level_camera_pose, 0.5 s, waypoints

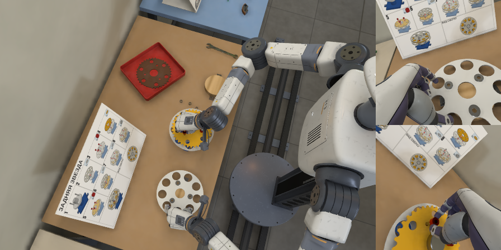R 31 1192 411, 2 100 7, -98 1 19, 4, tips 15 34 124, 16 61 125, 7 45 67, -10 42 59, -22 40 53. L 8 1266 110, 4 94 34, 99 0 -12, 49, tips 15 -3 124, 15 -90 125, 6 -43 74, -10 -40 66, -22 -39 59. Base. Camera 1321, 3 94 35, 100 -4 0
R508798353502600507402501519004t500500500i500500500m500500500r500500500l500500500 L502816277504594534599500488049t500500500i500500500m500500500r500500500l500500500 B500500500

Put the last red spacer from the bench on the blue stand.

R508804353502600507402500519000t500501500i500498500l501499502 Lm500500499
